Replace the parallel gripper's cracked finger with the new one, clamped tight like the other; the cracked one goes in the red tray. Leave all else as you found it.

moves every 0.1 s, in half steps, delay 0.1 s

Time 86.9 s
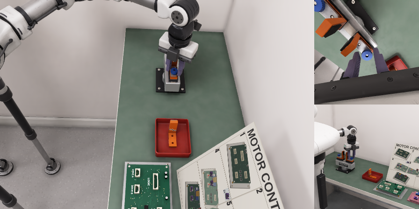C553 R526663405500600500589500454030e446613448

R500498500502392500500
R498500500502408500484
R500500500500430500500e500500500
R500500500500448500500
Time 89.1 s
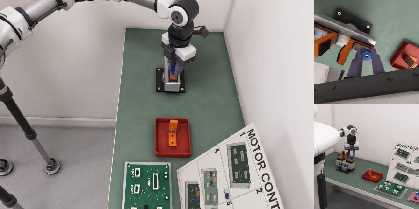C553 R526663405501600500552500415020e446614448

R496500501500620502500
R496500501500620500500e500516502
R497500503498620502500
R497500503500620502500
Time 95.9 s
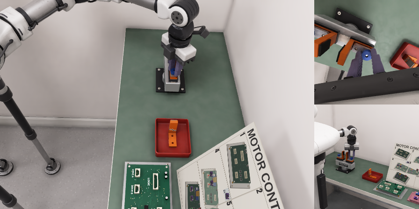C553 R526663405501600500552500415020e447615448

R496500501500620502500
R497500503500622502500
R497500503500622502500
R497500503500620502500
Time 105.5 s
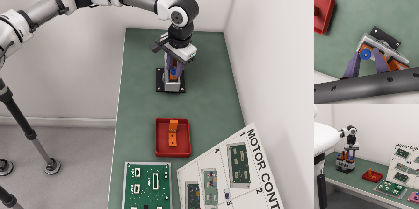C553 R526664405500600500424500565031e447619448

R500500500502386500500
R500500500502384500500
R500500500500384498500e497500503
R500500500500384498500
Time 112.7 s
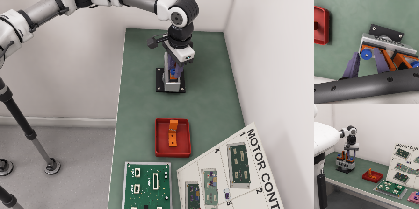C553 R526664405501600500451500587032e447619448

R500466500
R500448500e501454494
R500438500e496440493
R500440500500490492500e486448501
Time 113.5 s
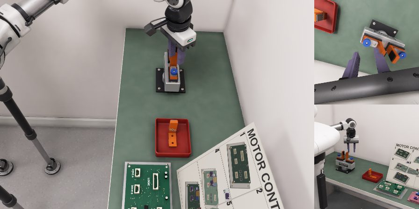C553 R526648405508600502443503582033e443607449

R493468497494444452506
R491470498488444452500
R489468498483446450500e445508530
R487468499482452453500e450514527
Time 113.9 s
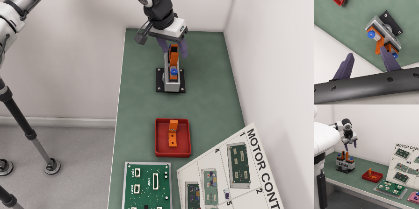C553 R525641405541591508420531551060e431604456

R487468497483460457500e459514521
R487470497488474472500
R487474497493486485500
R492484500
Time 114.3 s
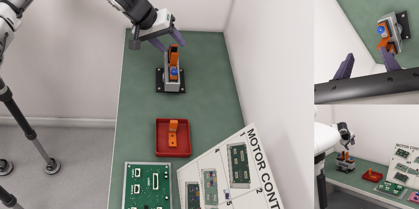C553 R522634404562577513422559523060e423606460

hold
hold
hold
hold
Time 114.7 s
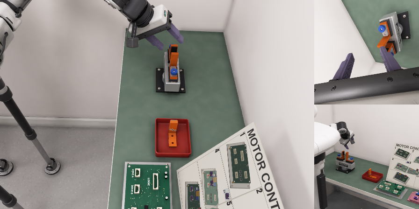C553 R521632404564576513423561521060e422606460

hold
hold
hold
hold
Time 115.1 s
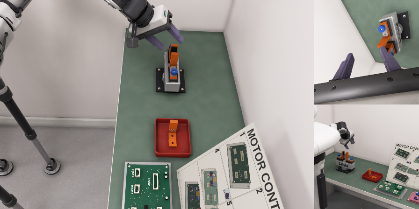C553 R521632404563576513423560521060e422606460

hold
hold
hold
hold
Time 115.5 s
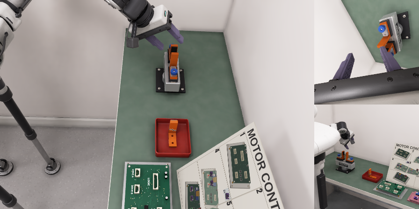C553 R521632404563576513423560521060e422606460

done
